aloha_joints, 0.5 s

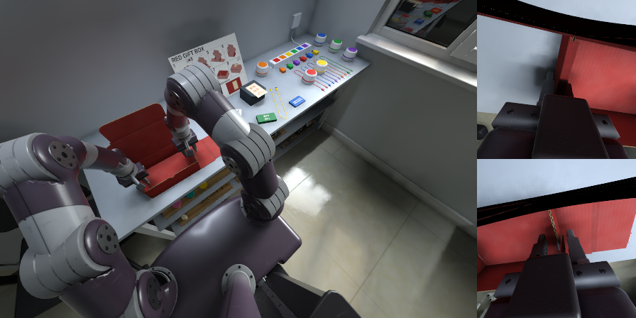R joints -9 26 25 96 -2 27 12, 468 -130 56, 10 0 -100, -3 -100 0, 41. L joints -11 42 5 105 -2 24 11, 472 110 26, 7 0 -100, -4 -100 0, 13. Torso joints 632. Base. Camera -9 -42 711, 39 -32 -86, -63 -78 0
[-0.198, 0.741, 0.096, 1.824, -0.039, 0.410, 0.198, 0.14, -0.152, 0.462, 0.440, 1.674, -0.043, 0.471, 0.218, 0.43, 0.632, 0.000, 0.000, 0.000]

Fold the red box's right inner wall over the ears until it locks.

[-0.199, 0.743, 0.095, 1.819, -0.031, 0.422, 0.195, 0.00, -0.057, 0.295, 0.390, 1.751, 0.112, 0.576, 0.012, 0.01, 0.631, 0.000, 0.000, 0.000]
